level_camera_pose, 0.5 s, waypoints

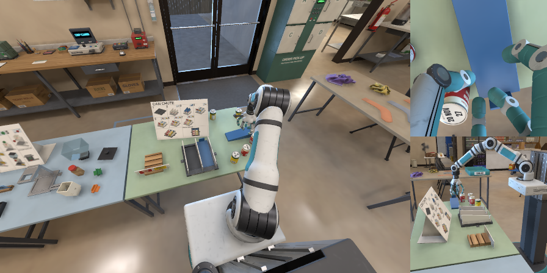R 306 759 709, 1 100 0, 81 -1 58, 24, tips 0 -20 147, 53 -17 147, 12 16 147, -12 17 147, -53 -17 147. Base. Camera 879, 0 77 63, 100 0 0
R577690427501600500581499558024t500500500i500500500m500500500r500500500l500500500 B500500500

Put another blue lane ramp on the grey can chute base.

R580688430501600500536500593024t500499500m499499500l499500501
